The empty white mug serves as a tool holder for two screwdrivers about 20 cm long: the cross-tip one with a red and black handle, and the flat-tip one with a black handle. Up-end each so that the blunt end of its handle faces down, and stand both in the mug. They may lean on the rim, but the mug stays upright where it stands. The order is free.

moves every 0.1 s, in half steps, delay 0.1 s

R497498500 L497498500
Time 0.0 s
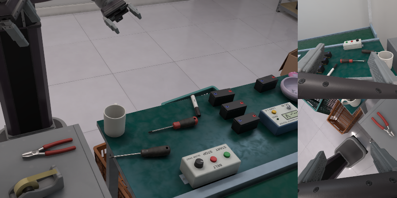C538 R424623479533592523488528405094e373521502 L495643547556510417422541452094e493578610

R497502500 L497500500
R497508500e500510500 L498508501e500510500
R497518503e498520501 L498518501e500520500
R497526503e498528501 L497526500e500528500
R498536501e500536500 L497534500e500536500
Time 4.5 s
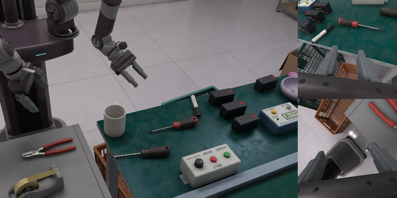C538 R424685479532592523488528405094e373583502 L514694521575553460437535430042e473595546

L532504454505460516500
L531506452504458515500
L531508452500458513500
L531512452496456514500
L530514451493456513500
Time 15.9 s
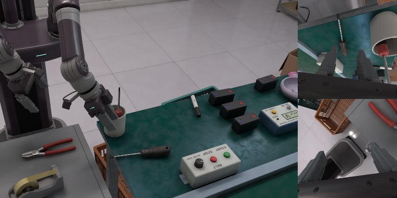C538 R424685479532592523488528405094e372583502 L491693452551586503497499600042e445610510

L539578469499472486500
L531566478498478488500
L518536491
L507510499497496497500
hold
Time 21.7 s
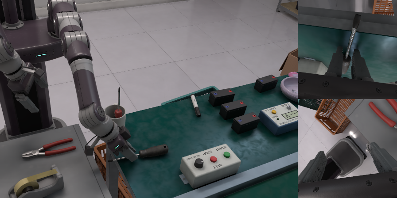C538 R424685479532592523488528405094e372583502 L507717447557582508474508596022e453643503

hold
hold
hold
L502496499497500500500
L502470499486496498500
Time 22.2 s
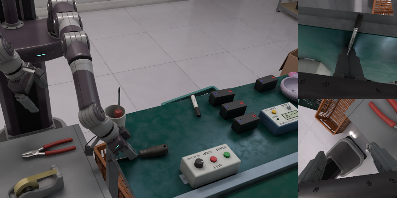C538 R424685479532592523488528405094e372583502 L507717447557582508474508596005e453644503

L500442497475490497500
L496432498466484499500
L496438498457478501500
L496444498453476505500
L494448499451476506500
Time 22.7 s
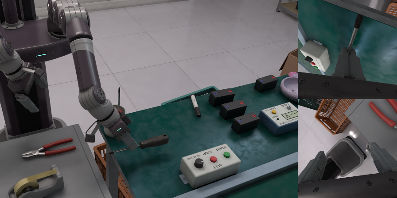C538 R424685479532592523488528405094e372583502 L506703446557581490459540582005e453619508

L494448499451474509500
L492448499452472513500
L492450499451472516500
L491450502453470518500
L490450503454468519500
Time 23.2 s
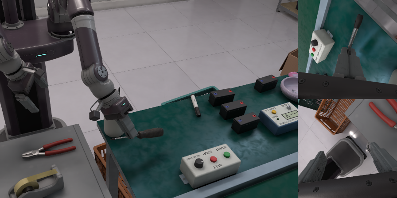C538 R424685479532592523488528405094e372583502 L505689445553578467436563544005e452603516

L488450504454468522500
L487450506453466525500
L486450508454464526500
L483450511456462528500
L480448513456460528500
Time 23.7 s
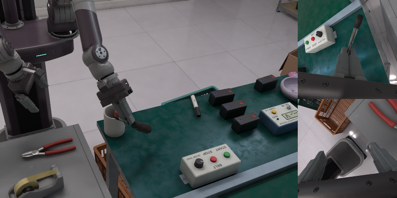C538 R424685479532592523488528405094e372583502 L501676447550572452416553493005e450592526

L477448516457458527500e478468530
L475450520459454525500e474468528
L472452525459452523500e471470528
L467454529461452519500
L462456536464452516500
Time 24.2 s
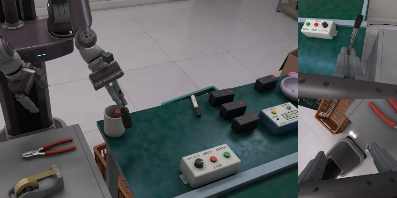C538 R424685479532592523488528405094e372584502 L494663452556563447421523443005e442583534

L459460541469450512500
L454466548474450506500
L449472551478452502500
L443480556483456498500
L441486558486462496500
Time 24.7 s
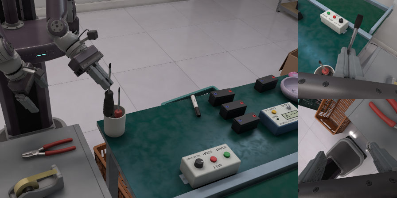C538 R424685479532592523488528405094e372584502 L481655464574555461452502412005e431579540

L462494538495476497500
L487498516
L500500503500496500500
hold
hold
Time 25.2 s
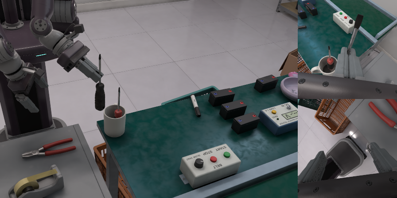C538 R424685479532592523488528405094e372584502 L476654469579552468462500407005e428579540

L513500526
L529504546
L534510552
L530516547499500498500
L522526534
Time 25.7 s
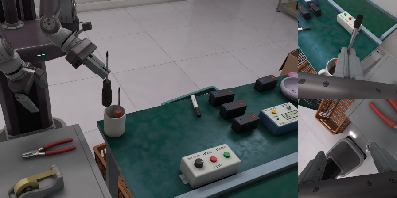C538 R424685479532592523488528405094e372584502 L483656479579552467462499408005e431577546

L512538521
L505544509
L501550504
L498554504
L497558503
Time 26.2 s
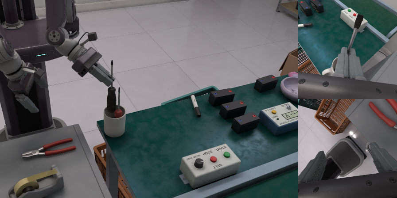C538 R424685479532592523488528405094e372584502 L485670482579552467462500407005e432583539

L496558501
L497556503
L497550503
L497544503
L498532501
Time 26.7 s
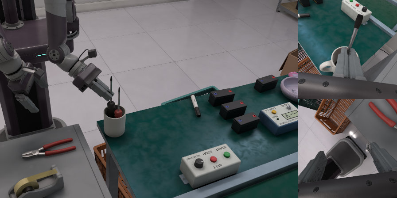C538 R424685479532592523488528405094e372583502 L484685482579552468462500407005e434592530

L498520501
L498508501
hold
L500504503
hold
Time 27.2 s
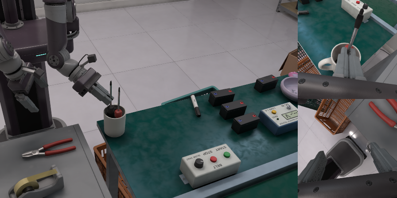C538 R424685479532592523488528405094e373584502 L484687482580551467462500407005e434594528

L500504503500500503531
hold
L500500500500500500500
hold
L495494504
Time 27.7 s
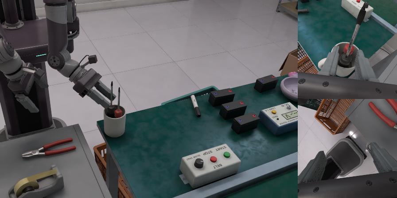C538 R424685479532592523488528405094e372584502 L485688482579552467462500407036e434594528

L480482511
L460468517500500500539
L439452526
L427442533500500500540
Re502502499 L428444532500500500526e461454544
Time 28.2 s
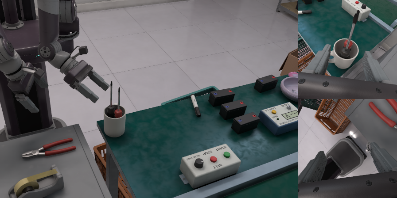C538 R424685479532592523488528405094e372584502 L473678487579551467462499408077e426586536

L440454528
L459468520
L474480513
L487490506
L495496504
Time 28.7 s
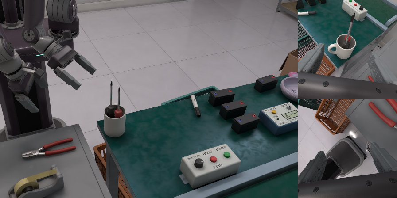C538 R424685479532592523488528405094e372584502 L462671491579551467462499408094e421580543

hold
hold
hold
hold
hold
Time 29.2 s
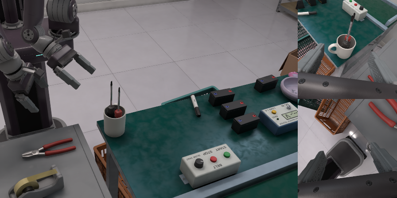C538 R424685479532592523488528405094e372584502 L462671491579552467462500408094e421580543

hold
hold
hold
hold
hold
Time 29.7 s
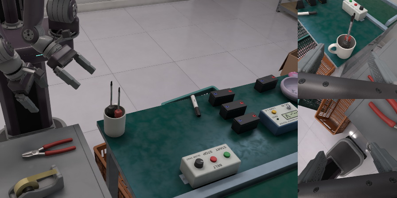C538 R424685479532592523488528405094e372584502 L462671491579552467462500408094e421580543

done
